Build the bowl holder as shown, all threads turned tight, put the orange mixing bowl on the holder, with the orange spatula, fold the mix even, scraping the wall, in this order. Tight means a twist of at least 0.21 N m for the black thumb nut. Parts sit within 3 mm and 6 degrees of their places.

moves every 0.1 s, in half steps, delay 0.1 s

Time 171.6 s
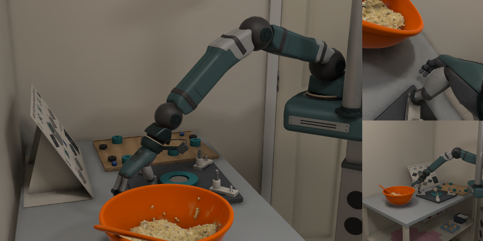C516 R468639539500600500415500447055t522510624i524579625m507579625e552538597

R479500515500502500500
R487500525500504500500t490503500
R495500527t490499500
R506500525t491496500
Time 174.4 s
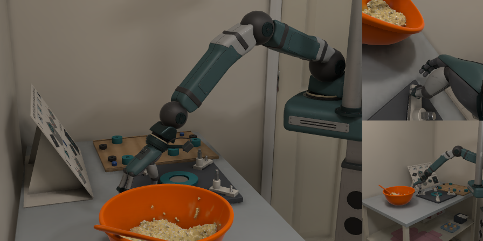C516 R472639541500600500415500447049t520515625i524579625m507579625e554534598

R488498489t495503499
R487498491t495501500
R485500495t495500500
R485502498t494499500
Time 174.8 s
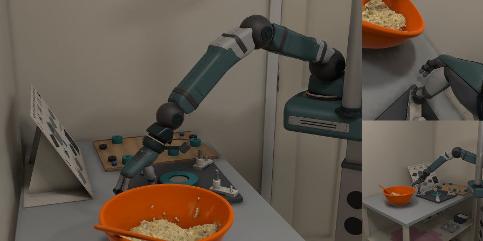C516 R469639539500600500416500446046t519518624i524579625m507579625e553536597

R484500501t494498500
R483500503t493498500
R485500507500502500500t493497500
R487500510t492496499
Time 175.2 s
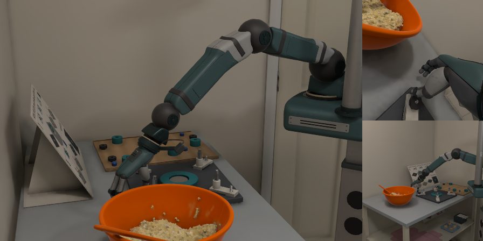C516 R466639538500600500415500447046t518518624i524579625m507579625e552539597

R489500512500502500500t493495499
R491500513t494494500
R493502516500502500500t496493500
R496500517t499493500
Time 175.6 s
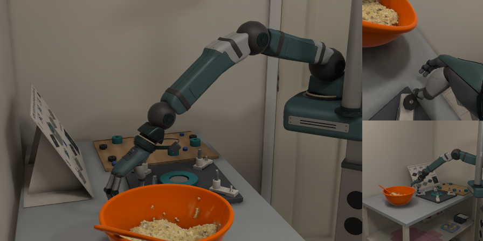C516 R463639540500600500414500448046t512518624i524579625m507579625e551540598

R499500517500502500500t500493500
R502500518500502500500t501492500
R504500518500502500500t501491501
R509500518
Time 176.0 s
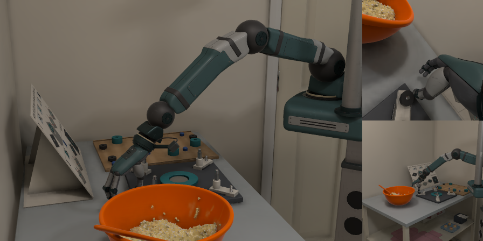C516 R462639544500600500413500450047t513518624i524579625m507579625e550539599

R512500516t500490501
R512500511t502493500
R506500513500502500500t503494500
R498500515500502500500t504498500
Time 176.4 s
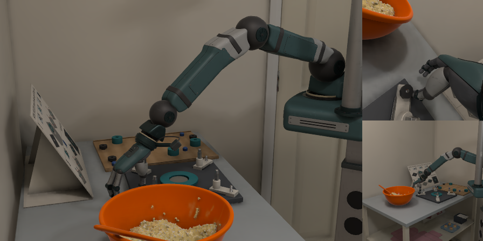C516 R464639546500600500413500450052t512512624i524579625m507579625e551537600

R502500511504496500500t503511500i499496500m500496500
R514502503510488501500t502522498i499492499m500492498
R526502496513480501500t500504500i500497500m500497500
R532502494515476502500t500502500i500498500m500498500
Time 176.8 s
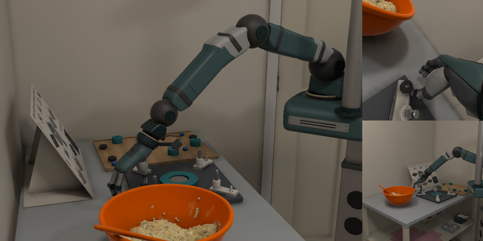C516 R465639548499600503415501447043t516518624i524576625m507576625e551535601

R533502493517472504500t501507499i500494500m500494500
R533502493517472504500t502517497i499490499m499490498
R529502494514476500500t503524494i499488498m499488497
R522502493510482501500t503497501i500503501m500503501
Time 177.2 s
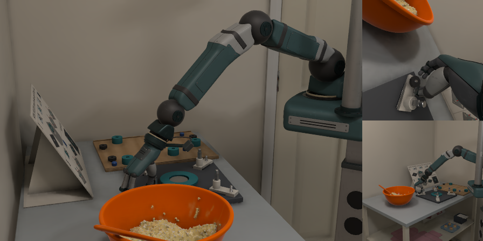C516 R472640548495599514426506433030t513525624i523569625m506569624e553533599

R512500493506490501500t505491502i501507501
Rt505494502i501502501m501499503
Ri501500500m500496501
Ri500499500
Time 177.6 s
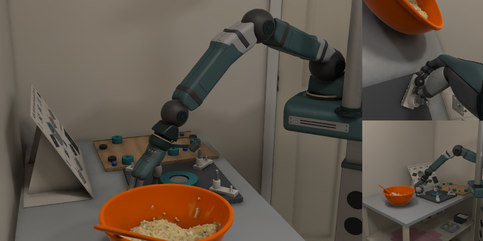C516 R475640547493598519432509427034t515522625i524571625m506570625e554532598

Rt500508499i499497500m500497499
Rt501520495i499491498m500492496
Rt503531489i498485496m499486494
Rt503532488i498486496m499485493
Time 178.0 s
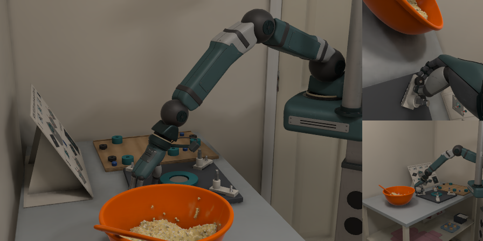C516 R475640547493598519432509427025t515527624i523567625m507565625e554532598

Rt503531488i498487496m499483493
R498498501498508497500
R497498502492518491500
R497498502486528490500t503531487
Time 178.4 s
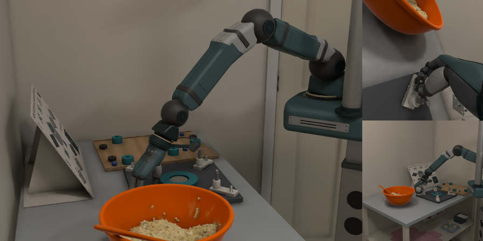C516 R475640547494598518431509428021t516528624i523564624m506565625e554532598

R496498505485532488500
R496498505485532488500
R496500505485532491500
R496500505483532492500
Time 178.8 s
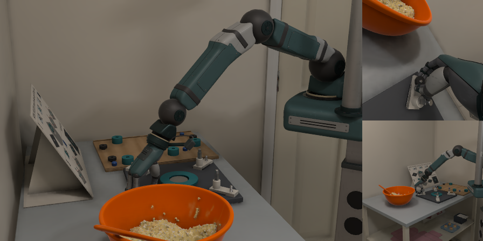C516 R475640547505600508418509443021t513529624i523564624m506565625e553532599

R496500505483532492500
R496500505483532492500t508531487
R499500506483532492500
R499500506483530492500t510532487
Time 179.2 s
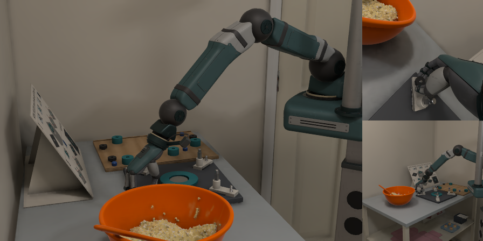C516 R474640547511599494408508462021t510528624i523563624m507565625e553532600

R499502506481530493500
R499502506480532494500t512532487
R500502507480532494500
R500502504485524495500
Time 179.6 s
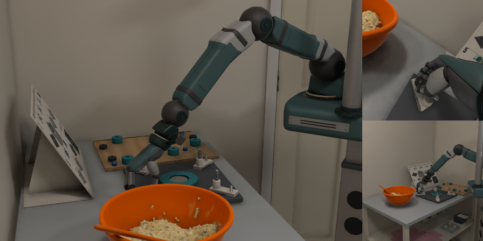C516 R474640547512597478402508482021t510528624i523563624m507565624e553530601

R499502503492512498500
Rt514532487
hold
hold
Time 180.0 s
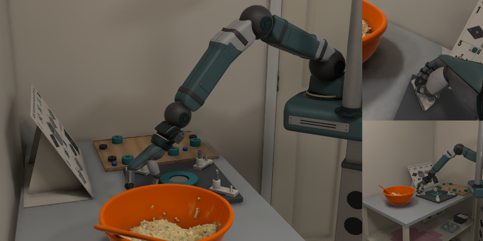C516 R474640547511595470401508491021t511528624i524563625m507565625e553529602

Rt515533486
R500502500
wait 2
Rt508517495i499494498m499491497
Rt499500500i500499500m500499500
Rt500498500i500502500m500502500
Rt500496500i500504500m500504500
Ri500504500m500504500
Rt501498500
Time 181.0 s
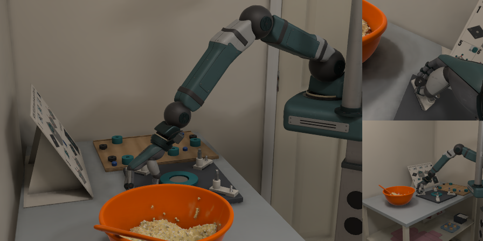C516 R474640547511595470401509491026t510525624i524566625m507567624e553530602

R500500500504494500500t501498500i500501500m500501500
R499498498513482501500t503499500
R499498498518474506500t504500500i500501500
R501498497519470504500m499500501
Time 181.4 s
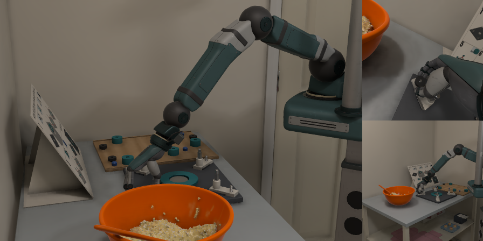C516 R474640547512596474401509486031t511523624i524568625m507569625e553530601

R501498497519470504500
R501498497519470507500
R501500497517470508500
R502500496517470508500t501501501
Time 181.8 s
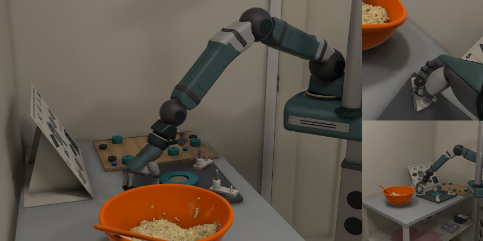C516 R474640547512599490406508467031t514523624i524569625m506569626e553531601

R502500496517470508500
R502498496517468508500
R502498496515468509500
R503500498515470509500
